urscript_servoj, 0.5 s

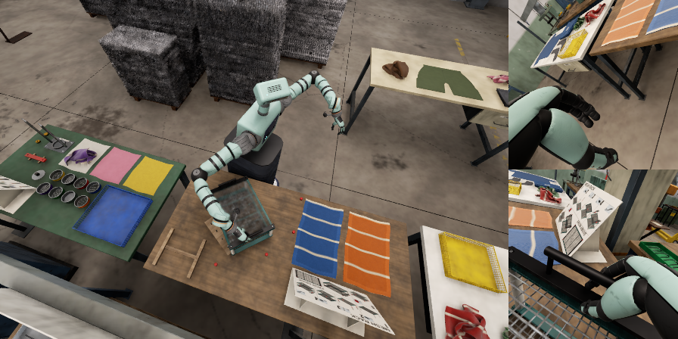R joints -42 68 50 93 122 -60 22, 311 -626 991, 26 40 -88, 88 -48 4, 3, tips 11 36 104, 19 66 108, 5 37 63. L joints 65 93 -51 122 98 -67 54, 473 292 1051, 0 0 -100, -96 28 0, 40, tips 13 -13 105, 18 -66 105, 4 -65 105. Torso joints 253. Base. Camera 462 -874 2125, -25 47 -85, 86 51 2
servoj([-0.7371, 1.1955, 0.8664, 1.6246, 2.1251, -1.0516, 0.3856]) # right
rq_move(245) # right
set_thumb([0.011, 0.036, 0.104]) # right
set_index([0.019, 0.066, 0.108]) # right
set_middle([0.005, 0.037, 0.063]) # right
servoj([1.1372, 1.6290, -0.8903, 2.1232, 1.7148, -1.1748, 0.9497]) # left
rq_move(128) # left
set_thumb([0.013, -0.013, 0.105]) # left
set_index([0.018, -0.066, 0.105]) # left
set_middle([0.004, -0.065, 0.105]) # left
set_torso([0.253])
set_base([0.000, 0.000, 0.0000])

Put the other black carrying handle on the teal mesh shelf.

servoj([-0.7188, 1.1855, 0.8397, 1.6165, 2.1143, -1.0400, 0.3678]) # right
rq_move(255) # right
set_thumb([0.014, 0.050, 0.098]) # right
set_index([0.018, 0.055, 0.107]) # right
set_middle([0.005, 0.036, 0.062]) # right
rq_move(127) # left
set_thumb([0.013, -0.012, 0.105]) # left
set_base([0.000, 0.000, 0.0004])
